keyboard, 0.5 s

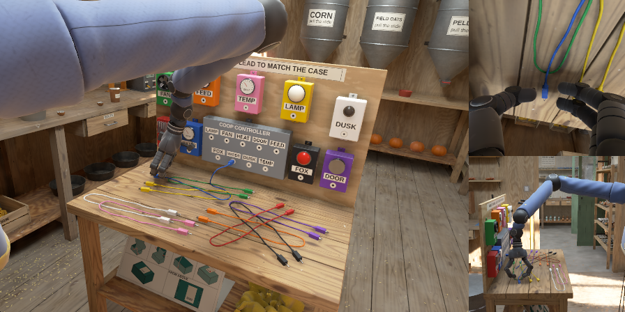R -236 515 1075, -28 96 6, -17 1 -99, 34, tips 0 -29 158, 15 27 160, -15 28 160. Base. Camera 542, 3 37 93, 100 -8 0

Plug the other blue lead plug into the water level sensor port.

> a6 f15 w3 x10 thumb 0 5 0 index 0 -5 0 middle 0 -5 0
